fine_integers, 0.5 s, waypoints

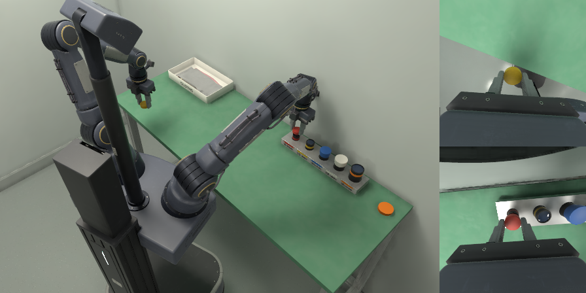R 569 -346 933, 0 0 -100, -30 -95 0, 35. L 349 257 981, 0 1 -100, 0 -100 -1, 38. Base. Camera -549 -680 2002, 59 37 -72, 52 -86 -2
56939,-34602,93294,-31039,4735,63,3459,34937,25665,98137,-31355,-13,-42,3810,0,0,0

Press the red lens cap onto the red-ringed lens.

56927,-34607,92420,-31049,4783,78,2488,34950,25717,98122,-31442,25,125,2845,0,-16,2
